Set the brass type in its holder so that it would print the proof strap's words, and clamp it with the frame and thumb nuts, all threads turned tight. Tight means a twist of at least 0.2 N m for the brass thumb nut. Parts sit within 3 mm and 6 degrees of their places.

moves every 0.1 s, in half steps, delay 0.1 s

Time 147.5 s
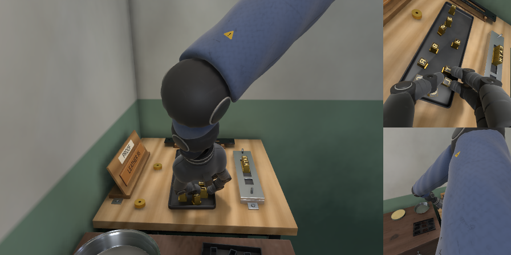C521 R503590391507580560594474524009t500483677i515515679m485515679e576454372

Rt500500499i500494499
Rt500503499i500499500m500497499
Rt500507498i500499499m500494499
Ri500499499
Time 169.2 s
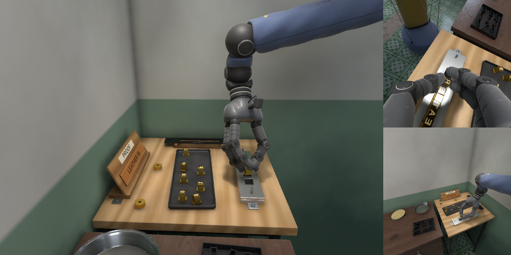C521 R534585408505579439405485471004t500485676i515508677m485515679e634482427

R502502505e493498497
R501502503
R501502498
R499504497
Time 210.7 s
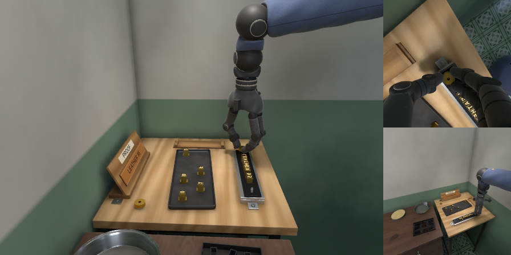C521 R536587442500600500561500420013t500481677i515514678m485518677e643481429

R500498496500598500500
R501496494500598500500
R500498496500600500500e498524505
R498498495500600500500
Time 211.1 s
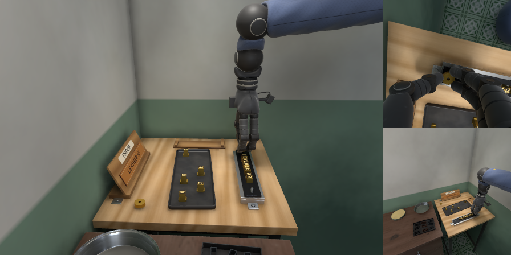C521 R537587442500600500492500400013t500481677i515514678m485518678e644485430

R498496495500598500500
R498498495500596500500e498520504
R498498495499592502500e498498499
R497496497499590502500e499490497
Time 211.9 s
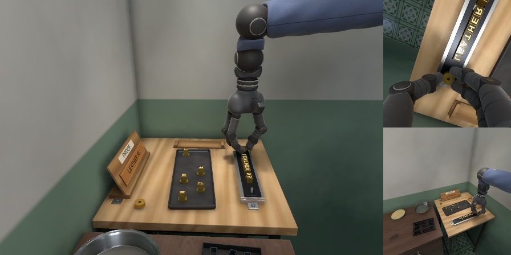C521 R537587441500600500400500491013t500481677i515514678m485518678e644487431

R497498497500590500500
R499496497502582501500e495486496
R499498497502574501500t500508497i500496498m500496499e494462489
R499496497502546501500t500503499i500498500m500498500e493458486
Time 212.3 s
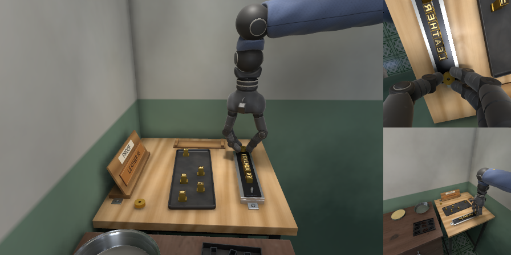C521 R537587441500600500413500550013t500481677i515514678m485518678e643482429

R500494500499512502500t500499500i500501500m500501500e494468489
R500492500499468502500t500498500i500502500m500502500e494468489
R502492501500432500500t500497500i500503500m500503500e492468488
R503492499502414501500t500497500i500504500m500504500e492476490
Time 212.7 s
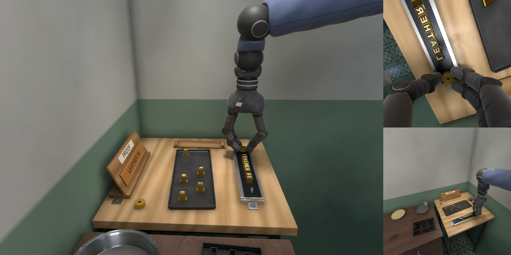C521 R536587441500600500409500542017t500479677i515516678m485520678e643476427

R501494498502412501500m500501500e493482492
R501494498500414500500
R500496500500408500500i500502500e491496496
R498496499500404500500i500503500
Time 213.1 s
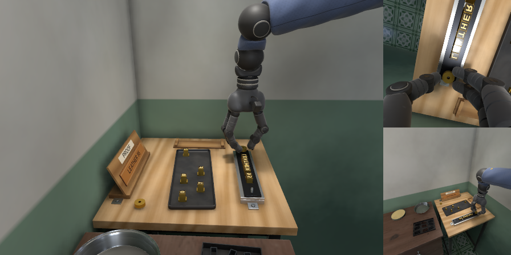C521 R537586441500600500403500478022t500476677i515519678m485522678e642471425

R500496500500402500500
R498496499502400501500e488478488
R499496497502400501500m500501500
R499494497500400500500
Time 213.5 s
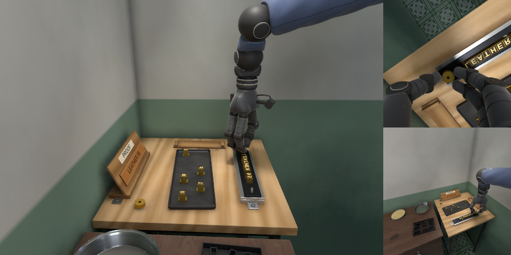C521 R536586442500600500451500413023t500476677i515522678m485522678e640466423

R499496497500400500500e482478486
R499498497500400500500
R499496497502398501500e482472481
R500498496502396501500
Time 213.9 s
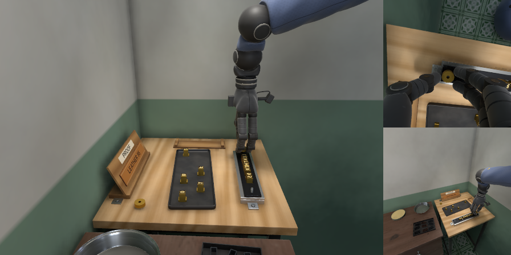C521 R536586442500600500523500403024t500476677i515522678m485522678e637459419

R500496496500396500500
R500496496500396500500e477474479
R499496497500400500500
R498494495502402501500e489490491
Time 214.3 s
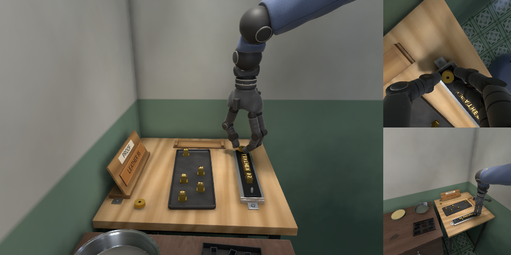C521 R536586442500600500584500446024t500476677i515522678m485522678e634452414

R500496496501404503500e497506503
R501498498499406502500e498508504
R502498496500406500500e495508502
R501498494500404500500e494508504
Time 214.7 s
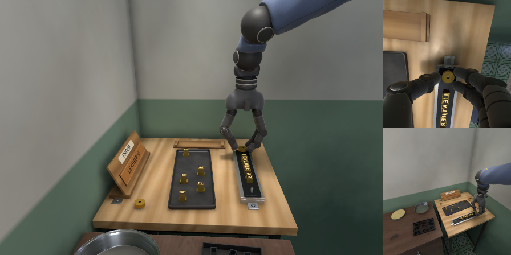C521 R536586442500600500600500505024t500476677i515522678m485522678e634452414

R501498494500404500500e494510504
R502500496502406501500e496510505
R502502496502410501500t500503499i500498500m500499500e496510505
R502500496500440500500t500506499i500495500m500495500e497514507
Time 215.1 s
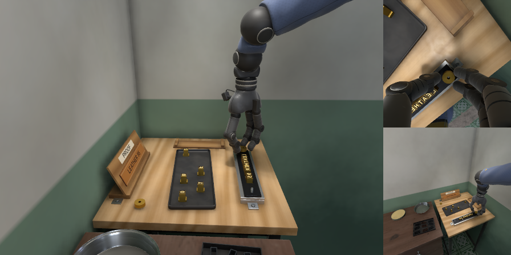C521 R536587441500600500567500574023t500477677i515522678m485522678e634452414

R502498496500480500500t500506500e500522511
R501498498500526500500i500495500m500495500
R499498497500564500500t500499500i500500499m500495500
R498498499500590500500t500503499i500498499m500498499
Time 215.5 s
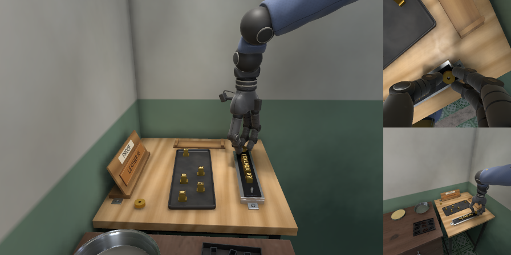C521 R536587441500600500570500571016t500480677i515519679m485519678e635455416

R498498499500602500500t500507497i500495498m500497498
R500498500500604500500t500510497i500492498m500495498
R501496498500604500500t500510496m500494498e503536519
R503498499500604500500
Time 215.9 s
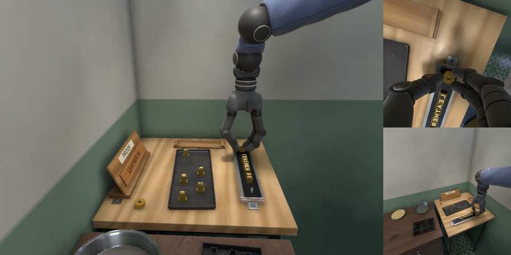C521 R535587441500600500600500505014t500481677i515518678m485518678e638462421

R501496498500602500500
R503496499500602500500e501532513
R503496499500600500500t500509497
R502496496498600499500
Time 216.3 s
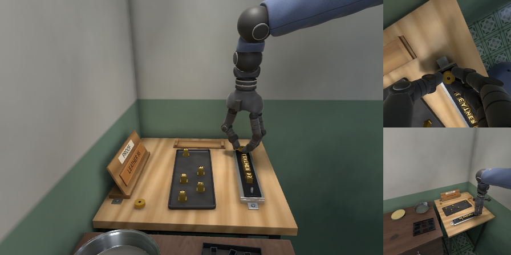C521 R536587442499600500570501428014t500481676i515518678m485517678e641470425

R503498497498600499500e499532513
R503498497500600500500
R502496496501600498500
R502496496500600500500e497526507
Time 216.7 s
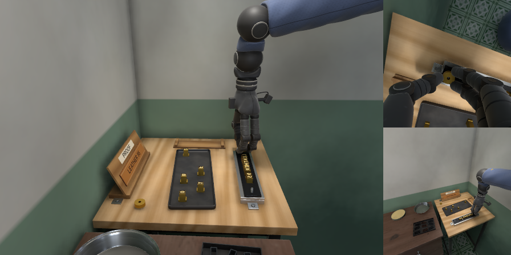C521 R536587442499600500512500401014t500481677i515517678m485517678e642474427

R502498495500600500500
R502496495500600500500
R502498496498600499500
R501498494500600500500e499528508
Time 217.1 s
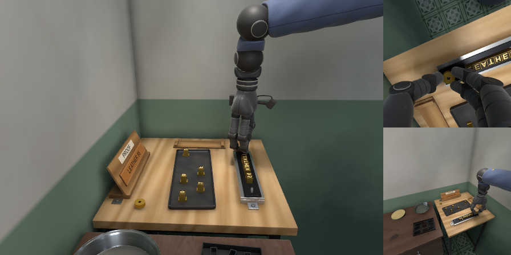C521 R537587442500600500442500418014t500481677i515517678m485517678e643479428

R501496494500600500500
R501498494500600500500e498522505
R500498496500600500500
R500496496500598500500e496522505
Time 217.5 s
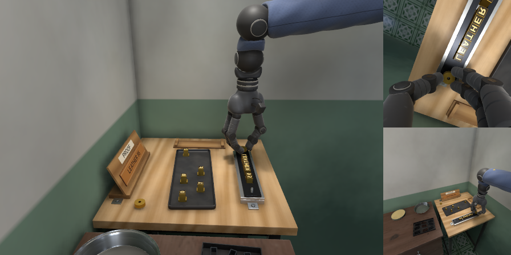C521 R537587442500600500401500488014t500481677i515517678m485517678e644485430

R498498495500596500500e497508501
R498498495500592500500e493478492
R498496495500578500500e491456485
R500496496500546500500
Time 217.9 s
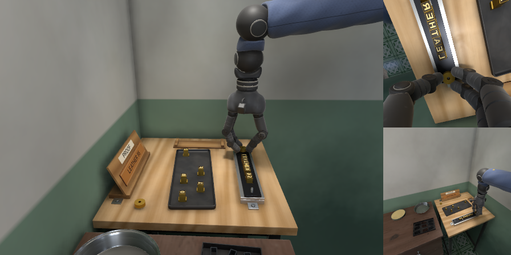C521 R537587441500600500411500546013t500481677i515517678m485517678e643483430

hold
R499498497
hold
R499496497t500506498i500497499m500496499e496498498
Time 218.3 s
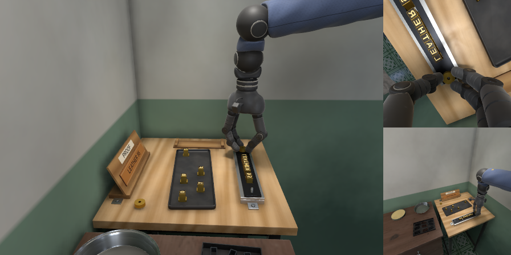C521 R537587441500600500418500557013t500481677i515517678m485517678e643479428

R499494497502494501500t500501500i500499500m500499500e495490496
R499492497502482501500t500499500i500501500m500501500e496484494
R501492498500450500500t500498500i500503500m500503500e494482493
R501492498500422500500t500497500i500504500m500504500e497480492
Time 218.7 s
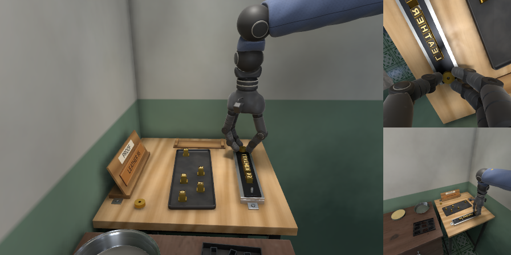C521 R537587441500600500413500549016t500480677i515518678m485518678e642477427

R503494499500406500500e493484492
R500496500500402500500t500498500e492480490
R500496500500400500500
R500496500500400500500
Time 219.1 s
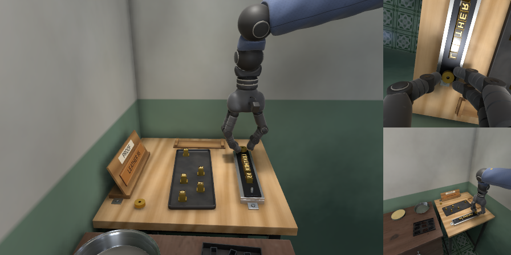C521 R537586441500600500402500482022t500477677i515522678m485522678e642471425

R500496500500400500500e490480489
R499496497500402500500
R499496497502400501500e485474485
R498496499502400501500
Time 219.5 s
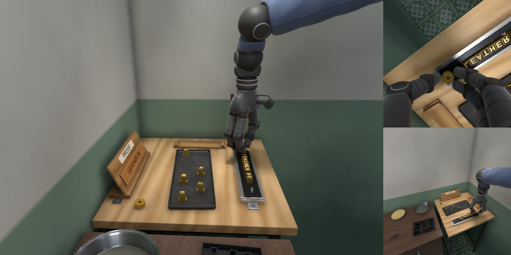C521 R536586442500600500447500415023t500477677i515522678m485522678e639464422

R499496497500400500500
R499496497500398500500e481476483
R499498497500398500500
R499496497500398500500e480472480
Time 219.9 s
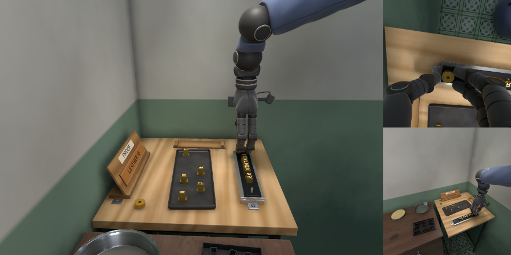C521 R536587442500600500510500401023t500477677i515522678m485522678e637460419

R500496496500400500500
R500496496501402503500
R498496495501404503500e489492491
R500496496500406500500e491502496
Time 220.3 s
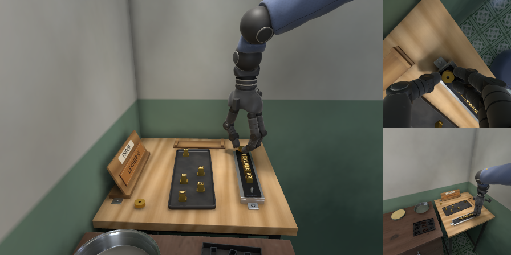C521 R536586442500600500580500440023t500477677i515522678m485522678e634452414

R499496497500404500500e493508501
R499496497500404500500e495508502
R500496496502404501500e495506502
R501498494502404501500e497508503
